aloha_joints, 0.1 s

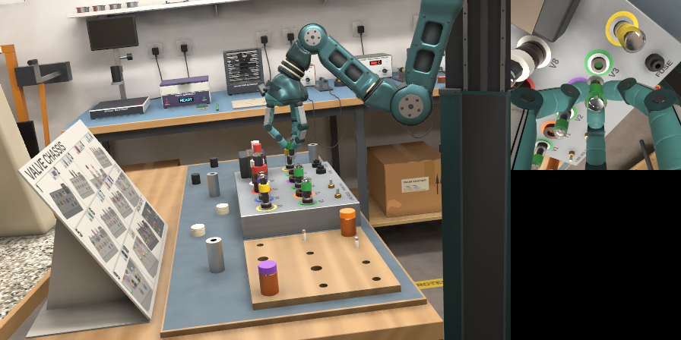R joints 59 9 125 14 -97 166, 293 -297 142, 0 1 -100, -79 61 0, 15, tips 0 -16 151, 14 8 152, -14 8 152. Torso joints 751. Base. Camera 1274 640 452, -65 -71 -26, -71 69 -10
[1.022, 0.159, 2.190, 0.240, -1.685, 2.889, 0.10, 0.000, -0.016, 0.151, 0.014, 0.008, 0.152, -0.014, 0.008, 0.152, 0.751, 0.000, 0.000, 0.000]

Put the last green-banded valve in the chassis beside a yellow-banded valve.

[1.034, 0.122, 2.143, 0.227, -1.593, 2.876, 0.00, 0.000, 0.000, 0.142, -0.009, -0.004, 0.137, 0.009, -0.005, 0.137, 0.751, 0.000, 0.000, 0.000]
